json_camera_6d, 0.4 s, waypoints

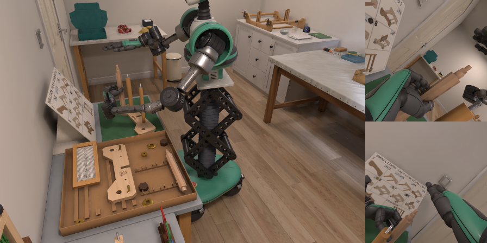R -317 -322 1340, -46 78 41, -87 -32 -38, 29, tips 56 104 74, 27 143 97, 5 153 102, -18 145 98, -39 121 88. L -346 -186 1398, 52 -48 71, 86 30 -42, 23, tips 15 -27 124, 21 -65 126, 4 -65 125, -12 -64 122, -27 -62 110. Base. Camera 750, 0 -84 -54
{"right": {"position": [-0.317, -0.322, 1.340], "rotation": [0.164, 0.534, -0.829, -0.871, -0.315, -0.376], "gripper": 0.029, "thumb": [0.056, 0.104, 0.074], "index": [0.027, 0.143, 0.097], "middle": [0.005, 0.153, 0.102], "ring": [-0.018, 0.145, 0.098], "little": [-0.039, 0.121, 0.088]}, "left": {"position": [-0.346, -0.186, 1.398], "rotation": [0.015, -0.825, -0.564, 0.857, 0.302, -0.418], "gripper": 0.023, "thumb": [0.015, -0.027, 0.124], "index": [0.021, -0.065, 0.126], "middle": [0.004, -0.065, 0.125], "ring": [-0.012, -0.064, 0.122], "little": [-0.027, -0.062, 0.110]}, "base": [0.000, 0.000, 0.000]}

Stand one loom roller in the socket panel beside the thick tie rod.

{"right": {"position": [-0.317, -0.322, 1.340], "rotation": [0.167, 0.535, -0.828, -0.871, -0.314, -0.378], "gripper": 0.029, "thumb": [0.056, 0.104, 0.074], "index": [0.027, 0.143, 0.097], "middle": [0.005, 0.153, 0.102], "ring": [-0.018, 0.144, 0.097], "little": [-0.040, 0.123, 0.085]}, "left": {"position": [-0.350, -0.186, 1.396], "rotation": [0.020, -0.829, -0.558, 0.858, 0.301, -0.417], "gripper": 0.008, "thumb": [0.015, -0.051, 0.116], "index": [0.021, -0.051, 0.122], "middle": [0.004, -0.058, 0.122], "ring": [-0.012, -0.058, 0.120], "little": [-0.027, -0.062, 0.110]}, "base": [0.000, 0.000, 0.000]}
